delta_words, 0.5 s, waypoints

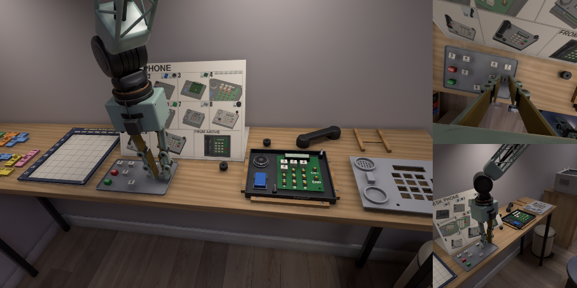R -216 483 526, 0 100 0, 99 0 -12, 26. Camera 520, -6 61 79, 99 11 0

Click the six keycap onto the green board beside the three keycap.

R down 2 ccw 1 close 26
